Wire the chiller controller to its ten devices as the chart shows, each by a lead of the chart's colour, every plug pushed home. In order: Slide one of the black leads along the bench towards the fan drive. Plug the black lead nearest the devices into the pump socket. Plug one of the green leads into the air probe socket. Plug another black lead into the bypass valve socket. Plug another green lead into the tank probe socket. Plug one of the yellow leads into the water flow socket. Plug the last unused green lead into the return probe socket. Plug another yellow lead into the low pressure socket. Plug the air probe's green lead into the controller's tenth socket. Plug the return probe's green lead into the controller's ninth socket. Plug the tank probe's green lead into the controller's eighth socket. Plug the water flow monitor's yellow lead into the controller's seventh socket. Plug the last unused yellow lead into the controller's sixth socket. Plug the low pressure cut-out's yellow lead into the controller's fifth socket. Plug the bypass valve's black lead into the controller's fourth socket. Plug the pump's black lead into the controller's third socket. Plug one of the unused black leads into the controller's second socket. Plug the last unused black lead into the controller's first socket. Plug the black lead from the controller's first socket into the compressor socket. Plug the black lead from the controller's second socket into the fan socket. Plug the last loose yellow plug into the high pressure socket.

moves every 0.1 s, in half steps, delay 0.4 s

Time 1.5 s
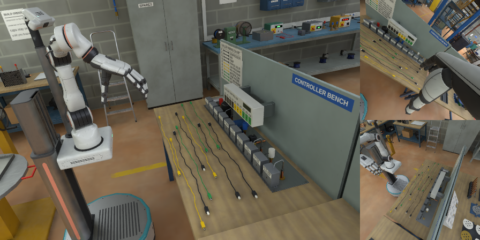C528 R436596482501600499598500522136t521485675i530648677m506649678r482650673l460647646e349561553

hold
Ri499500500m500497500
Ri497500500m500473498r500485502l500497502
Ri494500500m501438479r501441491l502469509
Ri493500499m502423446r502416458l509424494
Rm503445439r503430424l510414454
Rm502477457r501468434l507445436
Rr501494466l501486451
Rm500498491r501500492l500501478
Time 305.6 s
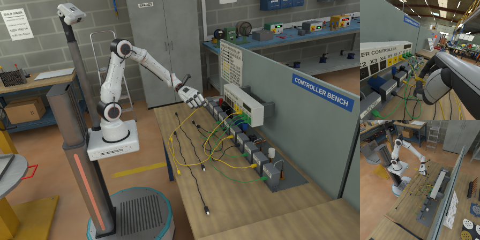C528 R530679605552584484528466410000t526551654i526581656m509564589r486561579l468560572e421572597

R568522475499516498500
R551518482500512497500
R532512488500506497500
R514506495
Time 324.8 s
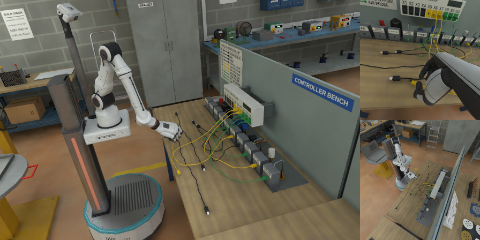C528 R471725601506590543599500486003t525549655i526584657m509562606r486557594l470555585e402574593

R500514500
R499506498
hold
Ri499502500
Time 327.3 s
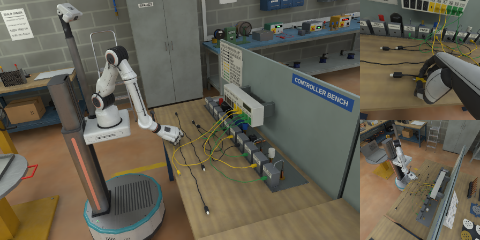C528 R471733603507590543599499486000t525553654i529582656m509561594r486558585l470557577e408578591

R510444502498512489500m500502498r499502498
R523438502495516483500
R541436501493518477500
R558434500490518474500
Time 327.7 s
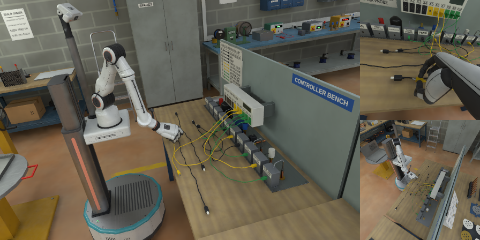C528 R472726603510590543599497483000t525553654i529582656m509562591r486559581l469559573e402573595

R567434500489516472500
R568434499489518472500
R564436500488520474500
R556438504487520476500
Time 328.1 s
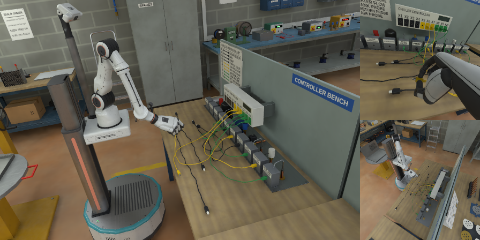C528 R479712602527589536594482472000t525553654i529582656m509564589r486560579l469559572e393567603

R545444506489520478500
R535452507489520481500
R526460509490522485500
R523468511489522488500
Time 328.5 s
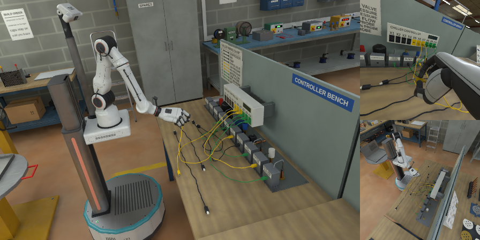C528 R495697602548585523585462462000t525553654i529582656m509564589r486560579l469559572e390565610

R519474513489522491500
R532480512489524494500
R557482511492526494500
R577482509492528494500
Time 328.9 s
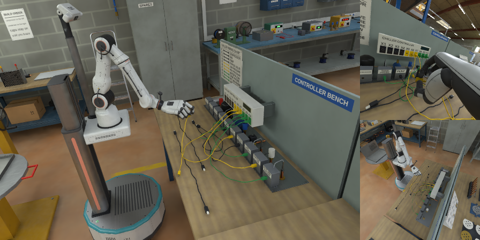C528 R503687603560579509573450453000t525553654i529582656m509564589r486560579l469559572e389564616

R582482508493530495500
R582484508497532497500
R580486507502534496500
R578490504503536497500
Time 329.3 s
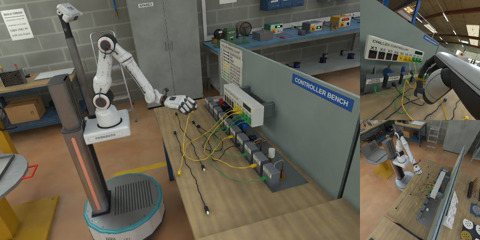C528 R512683604564576492561443444000t525553654i529582656m509564589r486560579l469559572e396567621

R574496499507536499500
R568502496510536499500
R564506492513534499500
R560508487514532501500
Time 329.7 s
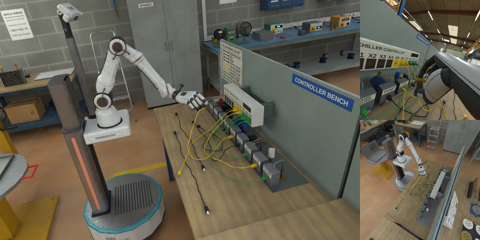C528 R529680605562575476544442432000t525553654i529582656m509564589r486560579l469559572e409573628

R556510483517530501500
R548512485520526501500
R541512486517522501500
R529508491513516499500
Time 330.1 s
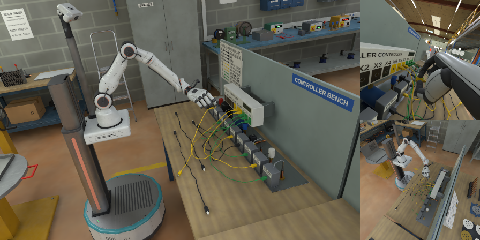C528 R542681604555577469527448419000t525553654i529582656m509564589r486560579l469559572e418581631

R518504493510510499500
R509498495
R503498497502502499500
hold
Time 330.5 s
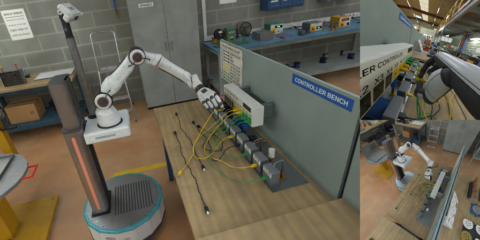C528 R553684601547582469510460409000t525553654i529582656m509564589r486560579l469559572e429591632

hold
hold
hold
hold
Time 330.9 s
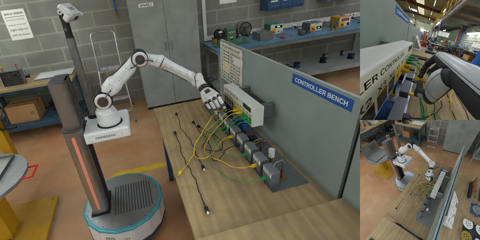C528 R556685600546584470505464407000t525553654i529582656m509564589r486560579l469559572e431594632

R499498496
hold
R497498497
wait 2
R505496503500498500500
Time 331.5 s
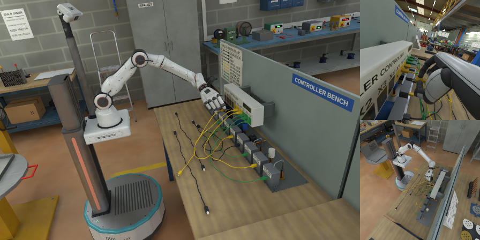C528 R556685599546584470505464407000t525553654i529582656m509564589r486560579l469559572e431594632

R514496507502496499500
R523496511500494497500
R529496512500492497500
R530496511500494497500
R526496509
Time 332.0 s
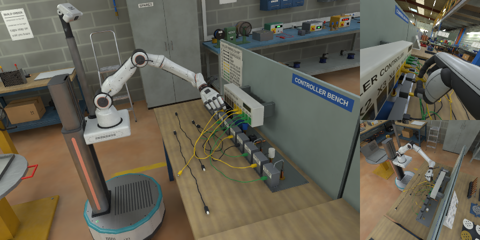C528 R557685600546584471506464407000t525553654i529582656m509564589r486560579l469559572e432594632

R519498507
R514498504
R508496501
hold
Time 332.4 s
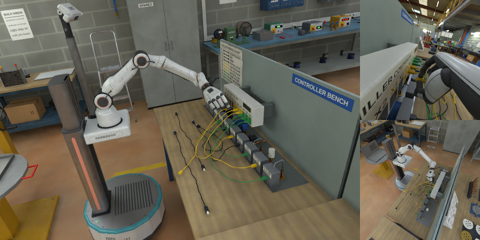C528 R563684602549583473509464407000t525553654i529582656m509564589r486560579l469559572e434598632

R499498498502498499500
hold
hold
hold
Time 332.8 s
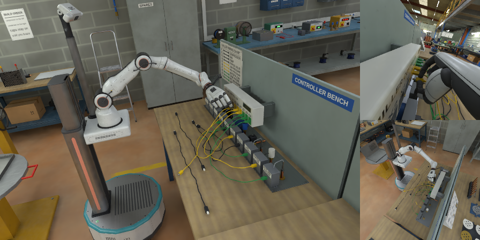C528 R566684603549583473509464407000t525553654i529582656m509564589r486560579l469559572e435600633

R501498502
R504498502498498501500
R506498500
R504498499500498500500
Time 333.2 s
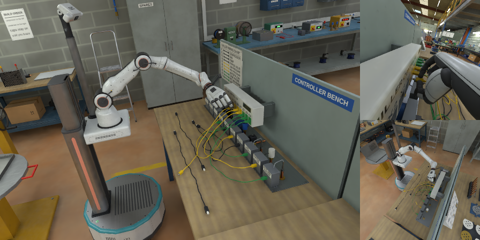C528 R566684603550583474510465407000t525553654i529582656m509564589r486560579l469559572e435599632

R503498500
R503496500
R504496502
R503498500500502500500
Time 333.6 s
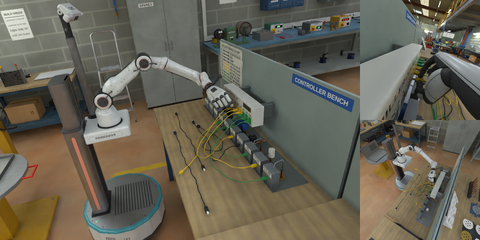C528 R568684604549583474511464407000t525553654i529582656m509564589r486560579l469559572e436600633

R501500502500504500500
R504498502500504500500
hold
hold
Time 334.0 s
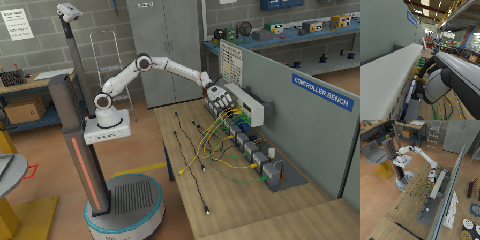C528 R569684604549583474511464407000t525553654i529582656m509564589r486560579l469559572e436601633

hold
R501500502500504500500
R504500502500506500500
R508500503502508499500
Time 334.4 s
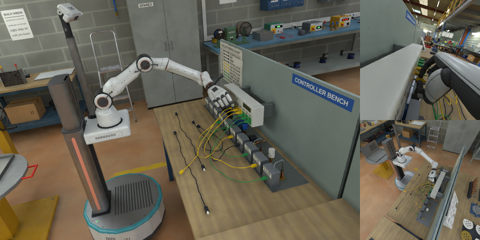C528 R569684604549583473509464407000t524553654i529582656m509564589r486560579l469559572e437603633

R510500505500510500500
R511500506500508500500
R514500504
R515500502
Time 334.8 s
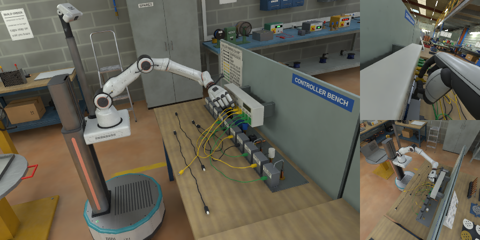C528 R570684604548583471505465407000t524553654i529582656m509564589r486560579l469559572e439605634

R515500502
hold
hold
hold
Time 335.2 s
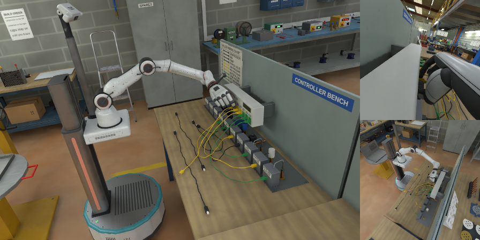C528 R571684605547583470502465406000t521554653i529583657m509564589r486560579l469559572e441609635

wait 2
R501498502t508519491r500501500
R497498500t506514493i501484491
Rt502505498i500494497
Rt499499500i499500500r500499500
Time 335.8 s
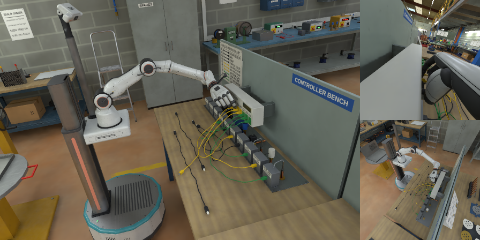C528 R572684605547583470502465407000t521554653i529583657m509564589r486560579l469559572e441610635

Ri499501500
R500498500t500499500i500501500
hold
R497496500
